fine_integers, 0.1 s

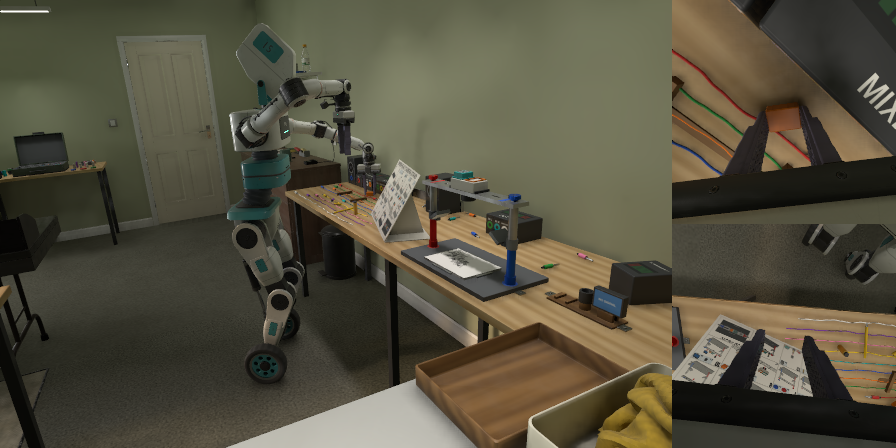R 420 -139 337, -1 0 -100, -42 91 0, 52. L 506 506 5, 0 0 -100, 98 -20 0, 42. Base. Camera 549 -1942 576, -10 95 -29, 99 8 -7
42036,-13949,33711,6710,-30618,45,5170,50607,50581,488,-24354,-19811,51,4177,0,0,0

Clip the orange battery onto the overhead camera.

42025,-13955,33717,6710,-30619,45,5170,50546,50301,3465,-24356,-19822,31,3178,1,-1,-3
